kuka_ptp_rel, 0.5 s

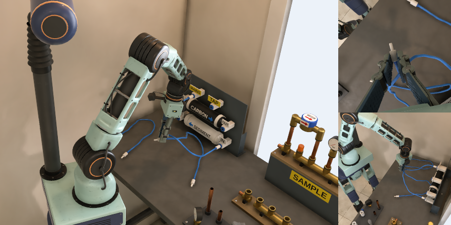R joints -7 26 29 111 -7 54 -130, 365 242 165, -17 3 -98, 18 98 0, 12. Torso joints 419. Base. Camera -206 -1016 1226, 35 75 -56, 92 -39 6

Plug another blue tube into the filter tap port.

PTP_REL {A1 -1.49, A2 -4.44, A3 -5.81, A4 -3.24, A5 7.98, A6 1.16, A7 27.86}
GRIP(0.0)
